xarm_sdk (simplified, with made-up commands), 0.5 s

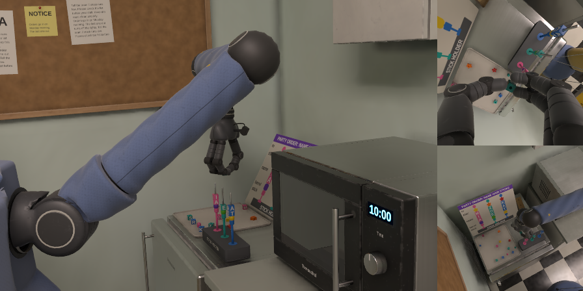R 548 -606 214, -3 3 -100, -78 62 4, 7, tips 0 -17 159, 15 9 159, -15 16 160. Base. Camera -1040 -617 597, 98 2 -18, 1 -100 -5
arm.set_servo_cartesian([548.3, -605.6, 213.6, 177.6, 0.0, -128.7])
arm.set_gripper_position(37)
arm.move_thumb(0.0, -16.7, 158.5)
arm.move_index(15.2, 9.4, 159.0)
arm.move_middle(-15.2, 15.7, 160.2)
base.move(0.0, 0.0, 0.0)

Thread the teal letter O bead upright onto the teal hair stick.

arm.set_servo_cartesian([453.6, -596.0, 238.4, 177.0, -0.5, -131.7])
arm.set_gripper_position(19)
arm.move_thumb(0.0, -14.3, 157.4)
arm.move_index(15.2, 9.8, 159.2)
arm.move_middle(-15.2, 12.4, 158.9)
base.move(0.1, 0.0, 0.0)
